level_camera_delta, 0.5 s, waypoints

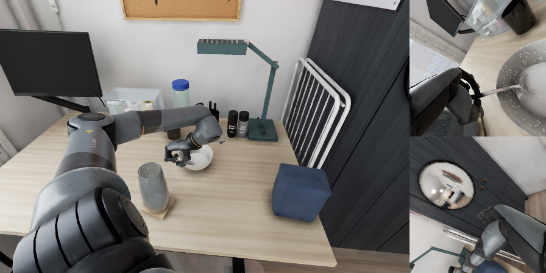R 447 279 201, -31 7 95, 93 24 28, 96, tips 17 -13 122, 29 106 124, 6 107 125, -18 107 121. L -117 563 561, -23 95 -22, 90 13 -41, 0, tips 18 -35 107, 25 -56 108, 6 -44 70, -13 -40 62. Camera 651, 0 60 80, 100 0 0

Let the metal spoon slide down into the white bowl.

R500500501 L501470493478507515500t501496499i500504499m500500494r500499495
